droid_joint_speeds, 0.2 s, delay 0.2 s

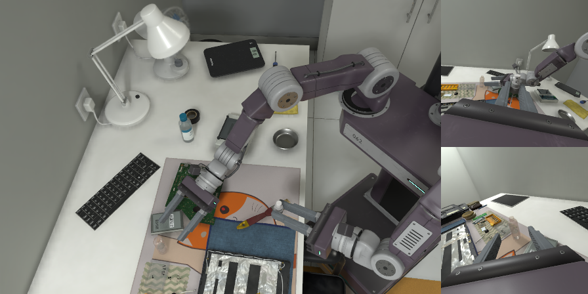R joints 15 70 80 144 42 18, 715 -266 65, 92 16 -37, 17 -99 0, 70. L joints -1 44 113 105 73 23, 497 -65 221, 34 -92 -18, -94 -34 0, 23. Torso joints 581. Camera 810 236 1109, -29 -50 -82, -80 59 -8

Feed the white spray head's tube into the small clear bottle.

[-0.03, 0.10, -0.21, -0.03, -0.09, 0.08, 0.41, 0.00, 0.00, 0.00, 0.00, 0.00, 0.00, 0.85, 0.000]
